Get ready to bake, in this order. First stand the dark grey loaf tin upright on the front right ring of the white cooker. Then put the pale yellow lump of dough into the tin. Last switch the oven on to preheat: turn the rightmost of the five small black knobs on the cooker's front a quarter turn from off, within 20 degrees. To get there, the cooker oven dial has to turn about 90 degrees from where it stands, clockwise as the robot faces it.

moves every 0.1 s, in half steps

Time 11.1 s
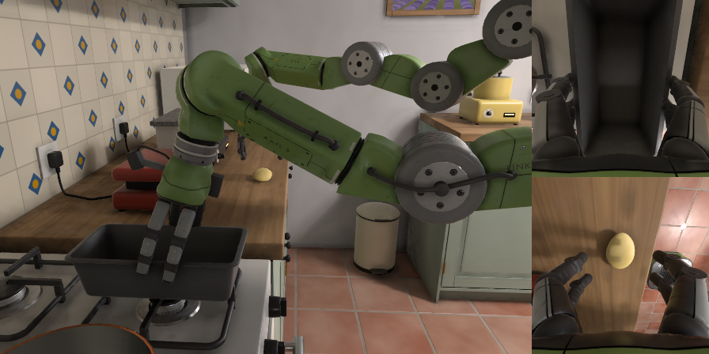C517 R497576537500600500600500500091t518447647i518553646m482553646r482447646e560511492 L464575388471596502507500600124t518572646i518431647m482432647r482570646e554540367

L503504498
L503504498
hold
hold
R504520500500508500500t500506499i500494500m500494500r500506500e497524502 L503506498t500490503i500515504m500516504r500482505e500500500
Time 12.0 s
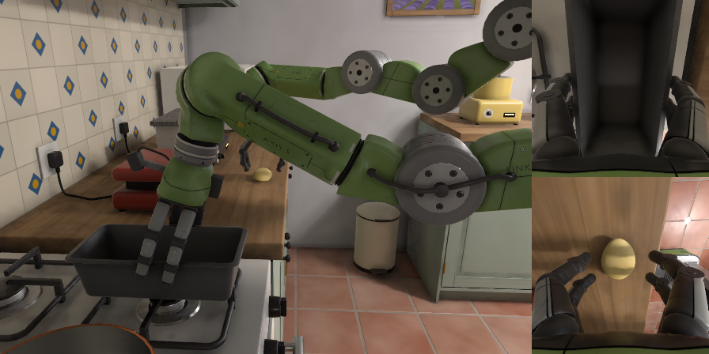C517 R498587538500600500600500491078t518453647i518547646m482546646r482453646e561517492 L464575388471596502507500600126t518575646i518428647m482427646r482575645e554540367

R502530496t500501500 Lt500502500i500499500m500501502r500499502
R502516496t500503500 Lt500507496i500492496m500494498r500505498
Rt500504500 Lt500511493i500484491m500487493r500511494
Rt500501500i500498500m500498500r500502500 Lt500511493m500484490r500514491
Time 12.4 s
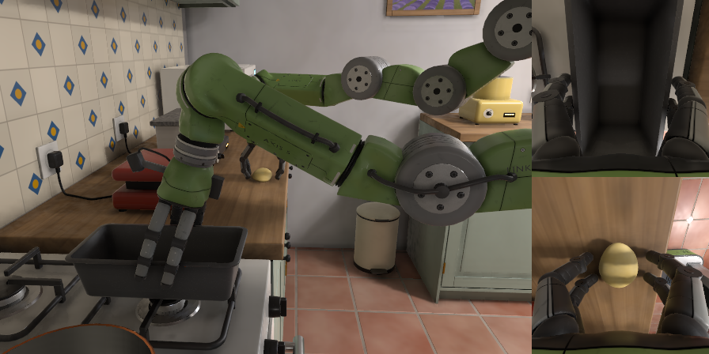C517 R498591538500600500600500491073t518455647i518543646m482544646r482457646e561519492 L465576388471596502507500600126t518581642i518421644m482421644r482581643e554541367

Rt500504500i500492500m500492500r500508500 Li500491494m500488492r500510493
Rt500501500i500500501m500499500r500500501 Lm500496497r500503497
Ri500501500m500501500r500499500 Lm500501500r500499500
R506496494i500504500r500496500
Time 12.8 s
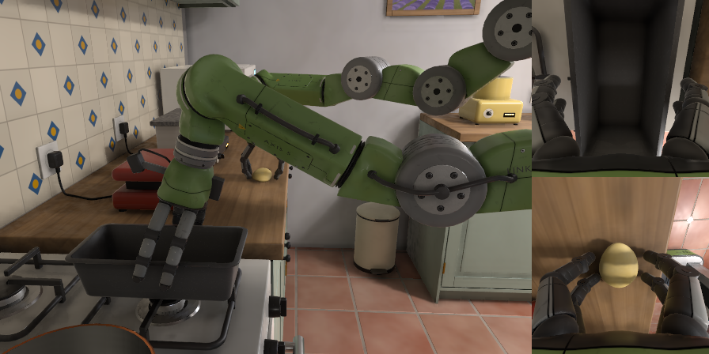C517 R498591538500600500600500491068t518457647i518541647m482541646r482459647e561519492 L465576388471596502507500600126t518589638i518412638m482411637r482589637e554541367

R508496493 Lr500499501
R506496494i500501500r500499500
hold
hold
Rt500503500i500497500m500496500r500503500
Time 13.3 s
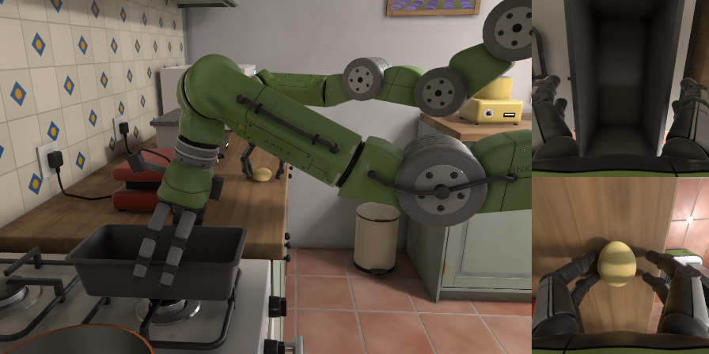C517 R498591537500600500600500491070t518457647i518543647m482542646r482457647e561520492 L465576388471596502507500600126t518588638i518412638m482412637r482588638e554541367

Rt500509500i500491500m500491500r500509500
Rt500512500i500488500m500488500r500512500
Rt500512500i500488500m500488500r500512500
Rt500512500i500488500m500488500r500512500
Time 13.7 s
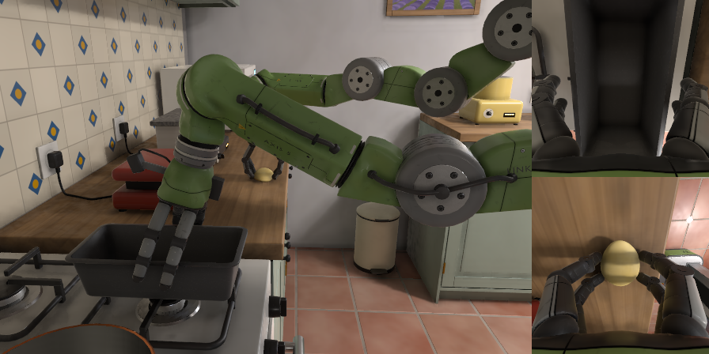C517 R498591537500600500600500491048t518468647i518532647m482532647r482467647e561520492 L465576388471596502507500600126t518588638i518412638m482412637r482588638e554541367

Rt500501500i500499500m500499500r500502500
Rt500504498i500494498m500494498r500506498
Rt500505498i500491498m500491498r500509498
Ri500492498
hold
Rm500493499
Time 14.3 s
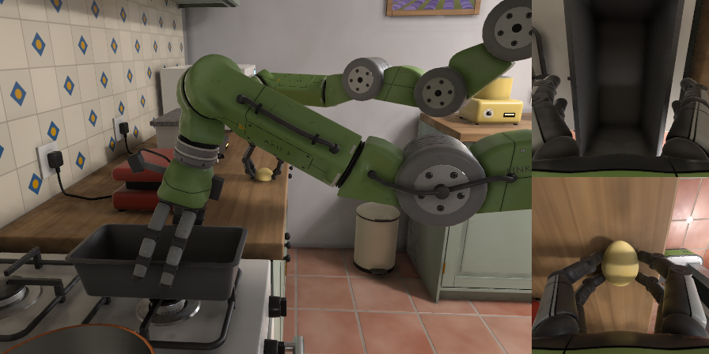C517 R498591537500600500600500491044t518470646i518530646m482530646r482469647e561520492 L465576388471596502507500600126t518588638i518412638m482412637r482588638e554541367

hold
hold
R503472498e494500501 L502460496t500495503i500502502m500503502r500496503
R503444498r500507498e497500499 L505420497t500489507i500508506m500508506r500491506e489476502
R503418494e497498499 L516398495502500511500t500486508i500511508m500511508r500487508e499474503
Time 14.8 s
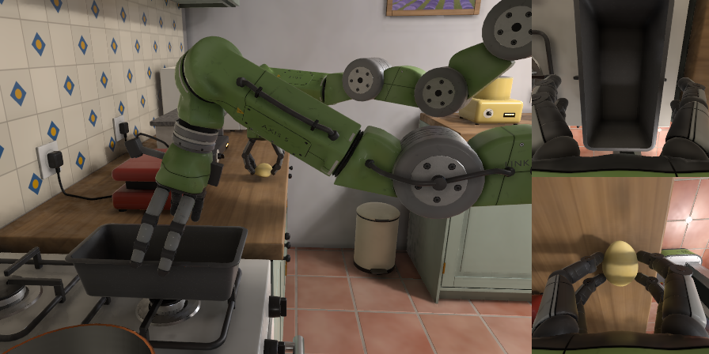C517 R498585537499600500600501491043t518471646i518530646m482530646r482470647e562520491 L465568388470595502507500600126t518584641i518414639m482414639r482585640e553538367

R504408486e495494499 L533408490502500520500t500489505i500513507m500512507r500487506e527496498
R498398469e492482491 L565434481502500527500t500491503i500514505m500514505r500487504e565534488
R494408446498500501500r500506499e494476478 L597474471502500531500i500514502m500514502r500489502e599572479
R486428420499500503500t500506499i500492499m500493499r500507499e495478464 L611496468502500531500i500511501m500510501r500489501
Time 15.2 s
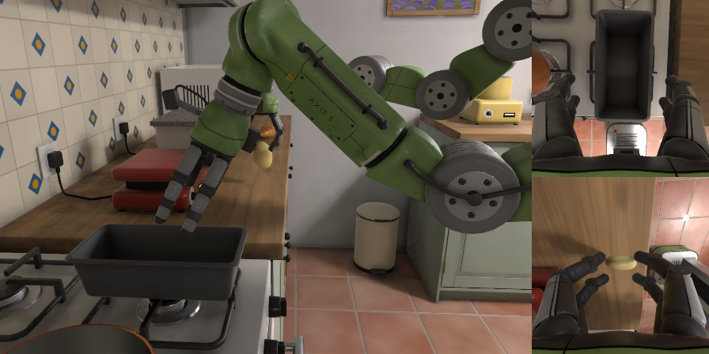C517 R497566532499600500600501491037t518473646i518526645m482525646r482475645e562518488 L476554385453588504507500600124t518571647i518431647m482430647r482569647e566545365

R482456402t500505499i500494499m500494499r500505499 L613504467502500531500t500497500i500511500m500511500r500488500
R480480391498500501500t500505499i500494499m500495499r500505499 L613510467502500531500t500495500i500511500m500512500r500489500
R480492394t500501502i500500502m500500502r500500502 L608514472502498531500t500491500i500511500m500511500r500489500
R489498433498498501500t500499501i500500501m500500501r500500501 L571510482501498518500t500490500i500511500m500512500r500489500
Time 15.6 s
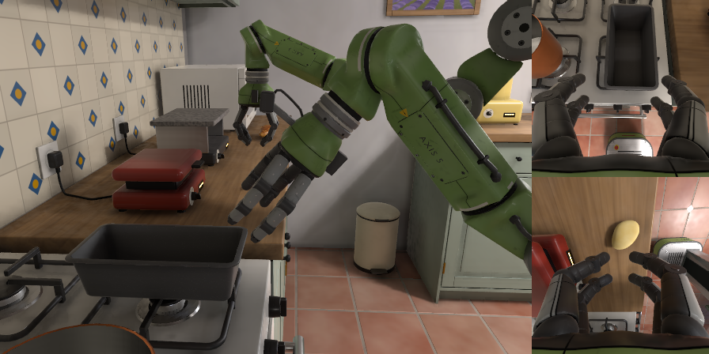C517 R493560510497600500600503491026t518478645i518520645m482520645r482480645e562518477 L499555379433574505507500600104t518565647i518444647m482444647r482556647e594562357

Rt500498502i500503502m500503502r500497502 Lt500490500i500511500m500512500r500489500
R500500500t500501500i500501501m500501500r500499501 L502504499500500500500t500491500i500511500m500512500r500489500
R499502503t500501500r500500501 Lt500491500i500511500m500512500r500488500
Lt500491500i500510500m500505500r500490500
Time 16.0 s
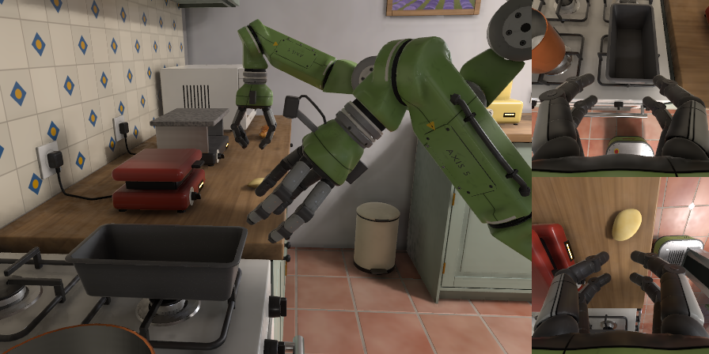C517 R492561507497600499600503492029t518478647i518522647m482522646r482477647e562519476 L502556379431572505507500600079t518552647i518457647m482458647r482543647e598563356

L503498498t500491500i500505500m500505500r500495500
Lt500490500i500504500m500504500r500497500
Lt500490500
Lt500500499i500504499m500503499r500496499
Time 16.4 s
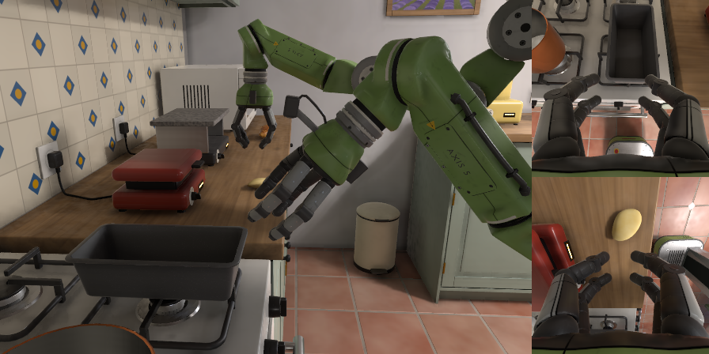C517 R493560507497600499600503492029t518478646i518522647m482522646r482478647e562519476 L502556378431572505507500600061t518540647i518463647m482463647r482537647e598563356

L501500497t500495499i500513498m500513498r500488498
R502500499500502500500t500497500i500503500m500503500r500497500 Lt500497500i500500499m500501500r500499500
R505508504500514500500t500492500i500508500m500509500r500491500 Lt500493500i500505500m500505500r500495500
R508516509500526500500t500486500i500513500m500514500r500486500 Lt500498500i500494501m500494501r500506501
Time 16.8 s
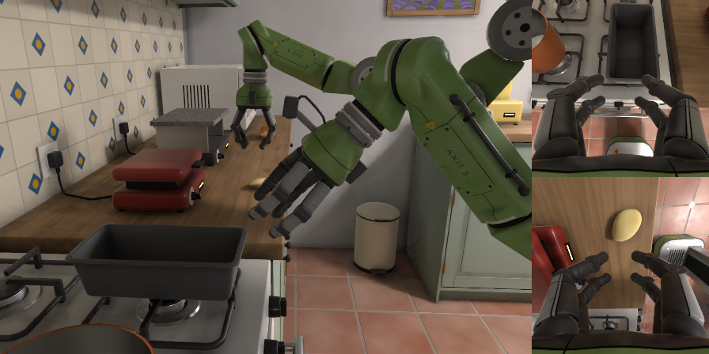C517 R493561508497600499599503488034t518475647i518525647m482525646r482476647e562519476 L502556378431573505507500600051t518536647i518468646m482468646r482531646e598563356

R511522515501532497500t500483500i500517500m500517500r500483500
R509520516501532497500t500482500i500518500m500518500r500481500 Lt500501500
R509520516500534500500i500514500m500514500
R509522516500534500500t500493500
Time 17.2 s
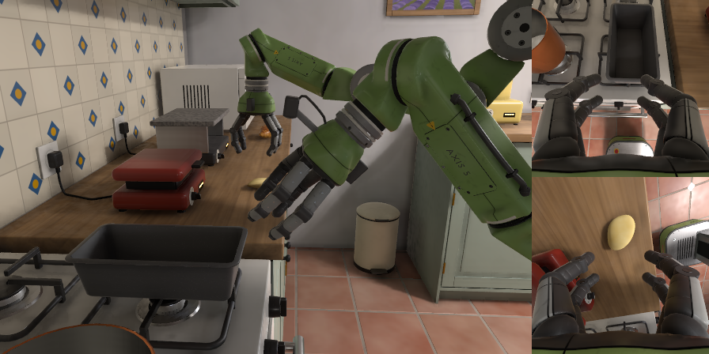C517 R494566511498600500593502465074t518454647i518544647m482544647r482456647e562523478 L502556378431572505507500600054t518535647i518465647m482465647r482535647e598563356

R509522516500532500500 Li500499500
R508520514501532497500
R508520514501532497500
R509520516500534500500
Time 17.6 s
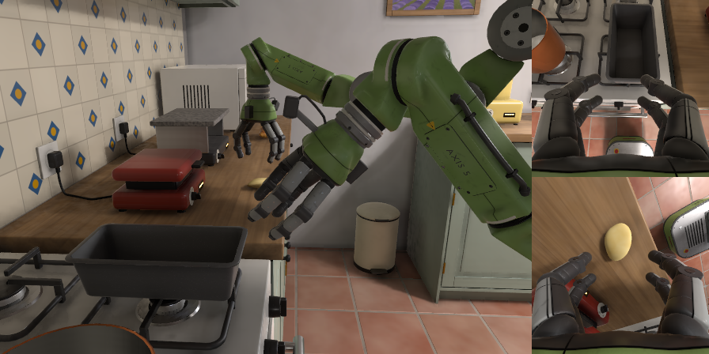C517 R495571515499600500582501443079t518452647i518547647m482548646r482453647e562527480 L502556378431572505507500600055t518536647i518464647m482464647r482536647e598563356

R511522515500534500500
R510520513500530500500
R507512508502518499500
hold
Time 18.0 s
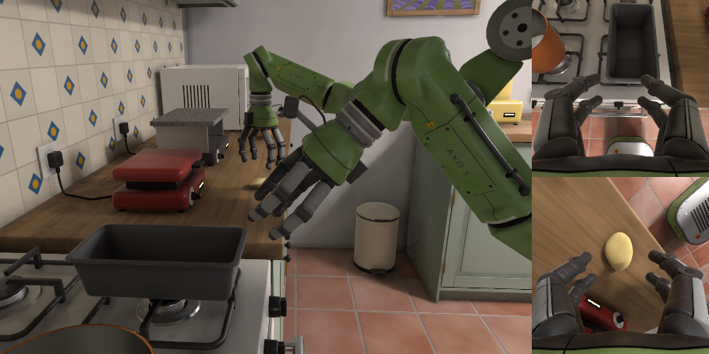C517 R497576518500600500569500427079t518452647i518547647m482548646r482453647e563530481 L502556378431572505507500600055t518536647i518464647m482464647r482536647e598563356

R501496497500502500500
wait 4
R502498499
hold
hold
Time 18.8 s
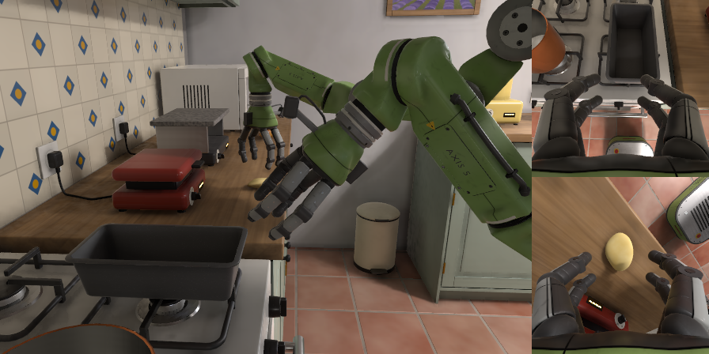C517 R497575518500600500568500427079t518452647i518547647m482548646r482453647e562530481 L502556378431572505507500600055t518536647i518464647m482464647r482536647e598563356

hold
R502524496500498500500t500505500i500496500m500495500r500504500
R502548496500496500500
R502560496r500504500
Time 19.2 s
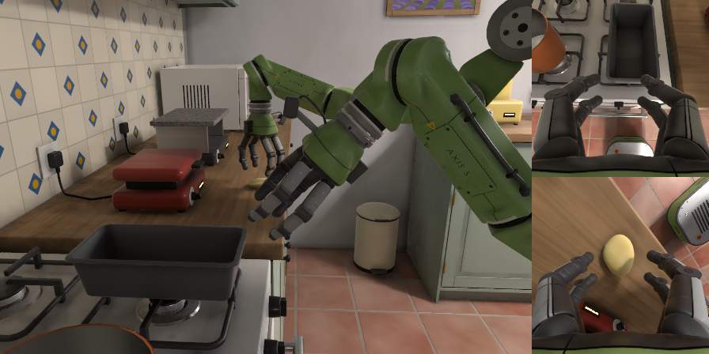C517 R497582518500600500569500428072t518456647i518545647m482544646r482455647e563533481 L502556378431572505507500600055t518536647i518464647m482464647r482536647e598563356

R502554496t500503500i500496500m500495500r500505500
R502546496t500501500i500499500m500499500r500501500
R503534498
R502518499t500499500
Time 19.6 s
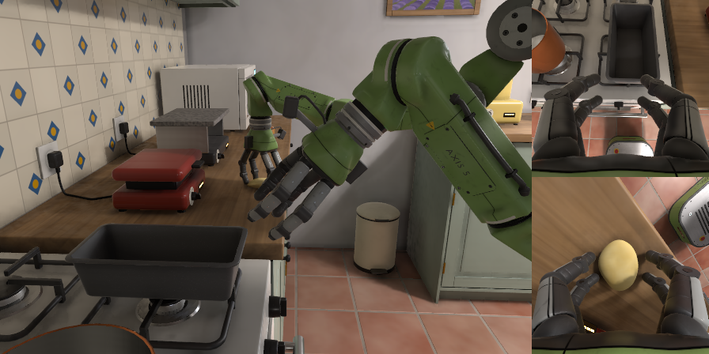C517 R497591518500600500569500428069t518458647i518543647m482542646r482457647e564538480 L502556378431572505507500600055t518536647i518464647m482464647r482536647e598563356

hold
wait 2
Rt500503500i500497500m500497500r500503500
Rt500508500i500492500m500491500r500508500
Rt500512500i500488500m500488500r500512500
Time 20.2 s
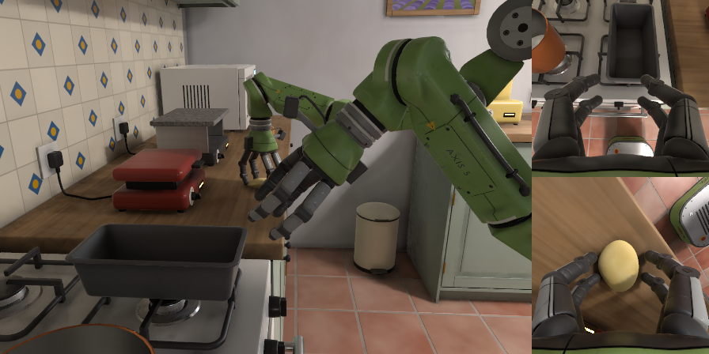C517 R497591518500600500570500428062t518462647i518540647m482538646r482461647e564539480 L502556378431572505507500600055t518536647i518464647m482464647r482536647e598563356

Rt500512500i500488500m500488500r500512500
Rt500501500i500488500m500488500r500512500
Rt500496500i500488500m500490500r500512500
Ri500500499m500495500r500500499
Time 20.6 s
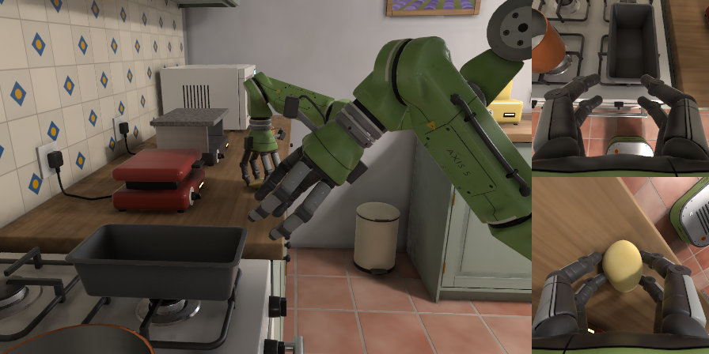C517 R497591518500600500569500428047t518465647i518528647m482525647r482473647e564539480 L502556378431572505507500600055t518536647i518464647m482464647r482536647e598563356

Rt500502499i500498499m500499499r500502499
R503500498t500508499i500495498m500496498r500505498
Rt500509498i500492498m500493498r500508498
Rt500506499
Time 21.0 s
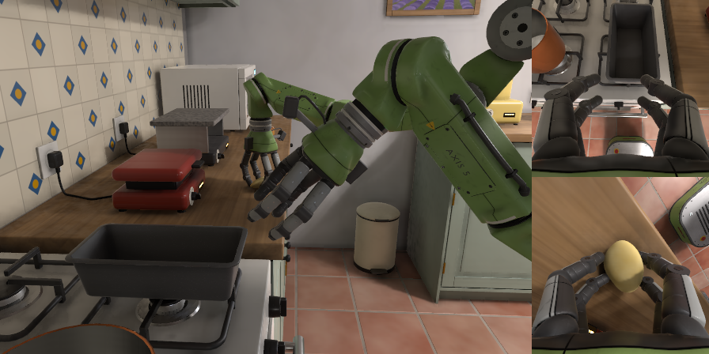C517 R497592518500600500569500428036t518472645i518524645m482521645r482476645e564539480 L502556378431572505507500600055t518536647i518464647m482464647r482536647e598563356

Rt500505499i500494499m500494499r500507499
Rt500504500i500495500m500495499r500506499
Rt500504500
Rt500504500i500496500m500495500r500505500
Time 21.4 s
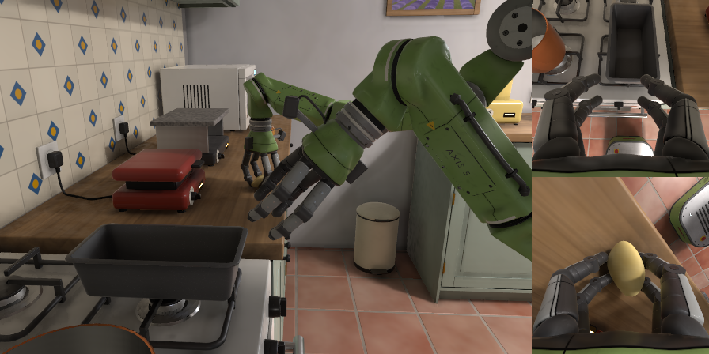C517 R497592518500600500569500428027t518476645i518519645m482517645r482481645e564539480 L502556378431572505507500600055t518536647i518464647m482464647r482536647e598563356

Rt500504500i500496500r500505500
Ri500496499m500495499
Rm500496499
Rt500499500i500501500m500499500r500500499
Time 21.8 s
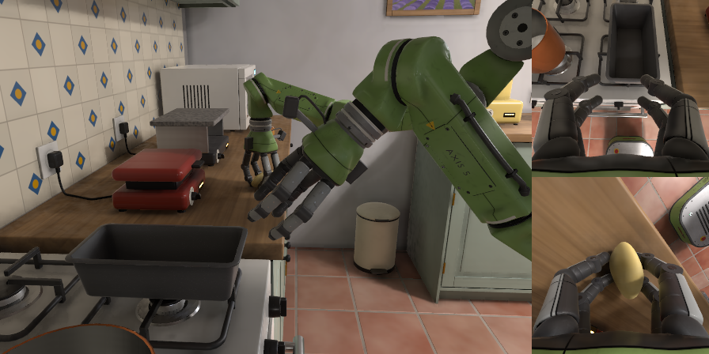C517 R497592518500600500569500428021t518479645i518516644m482515645r482483645e564539480 L502556378431572505507500600055t518536647i518464647m482464647r482536647e598563356

R503496498497500499500t500498500i500503501m500502500r500498500
R504496495t500497500i500504501m500503500r500497500
R504494495496500500500t500497500i500504500m500504500r500497500
R504494495495500499500t500496500i500504500m500504500r500496500
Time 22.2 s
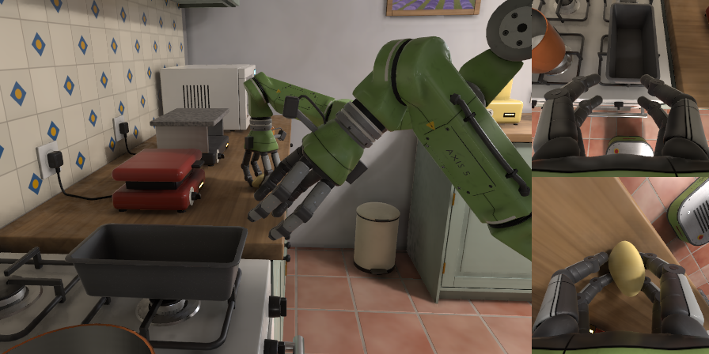C517 R497591517500600497569498428029t518476646i518520645m482518645r482481645e564538481 L502556378431572505507500600055t518536647i518464647m482464647r482536647e598563356

R505494497495500499500t500494500i500508500m500508500r500492500
R505496497495500499500t500488501i500514501m500516501r500486501
R505496497495500499500t500484501i500518501m500520501r500481501
R505494497495500499500t500481501i500520501m500522501r500479501
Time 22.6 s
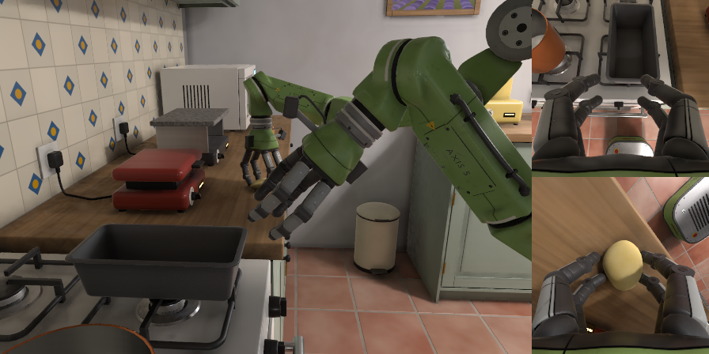C517 R498591517502600493569494428058t518461647i518536646m482535646r482465646e563537482 L502556378431572505507500600055t518536647i518464647m482464647r482536647e598563356

R504494495496500500500t500487500i500515500m500516500r500484500
R504496495496500500500i500509500r500490500
Rt500499500m500504500
hold
